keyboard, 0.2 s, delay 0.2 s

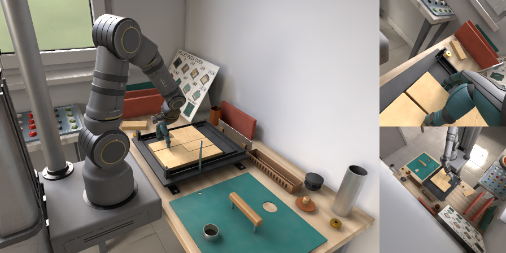R -79 536 846, 12 97 -20, -48 23 85, 61, tips 12 2 104, 18 76 106, 3 76 105. Base. Camera 601, 2 48 88, 100 -4 0

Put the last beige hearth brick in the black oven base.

> a22 r7 w33 i2 e3 z6 thumb 0 -5 0 index 0 5 0 middle 0 4 0
